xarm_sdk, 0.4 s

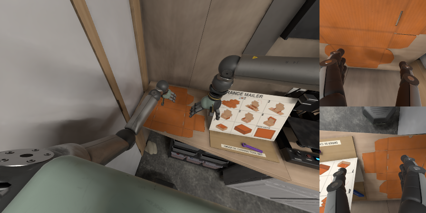R 543 -134 211, 0 0 -100, 0 100 0, 126, tips 0 -75 145, 23 74 147, 0 74 147, -23 74 147. L 738 134 99, 50 -1 -87, 1 100 -1, 126, tips 0 76 145, 23 -74 147, 0 -74 147, -23 -74 147. Base. Camera 131 19 716, 62 17 -77, 26 -97 0
right.set_servo_cartesian([543.2, -134.0, 210.8, -180.0, -0.1, 180.0])
right.set_gripper_position(850)
right.move_thumb(0.0, -75.3, 145.1)
right.move_index(23.0, 73.6, 146.7)
right.move_middle(0.0, 73.6, 146.7)
right.move_ring(-23.0, 73.6, 146.7)
left.set_servo_cartesian([738.3, 133.8, 99.1, -179.6, 30.0, 179.6])
left.set_gripper_position(850)
left.move_thumb(0.0, 75.7, 144.9)
left.move_index(23.0, -74.1, 146.5)
left.move_middle(0.0, -74.1, 146.5)
left.move_ring(-23.0, -74.1, 146.5)
base.move(0.0, 0.0, 0.0)

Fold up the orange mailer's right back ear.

right.set_servo_cartesian([586.2, -127.2, 182.6, -181.7, 7.0, 168.4])
right.set_gripper_position(743)
right.move_thumb(0.0, -63.6, 145.3)
right.move_index(23.0, 61.7, 147.0)
right.move_middle(0.0, 61.7, 147.0)
right.move_ring(-23.0, 61.7, 147.0)
left.set_servo_cartesian([739.0, 134.2, 98.3, -179.6, 29.9, 179.6])
left.set_gripper_position(742)
left.move_thumb(0.0, 63.4, 145.2)
left.move_index(23.0, -61.5, 146.8)
left.move_middle(0.0, -61.5, 146.8)
left.move_ring(-23.0, -61.5, 146.8)
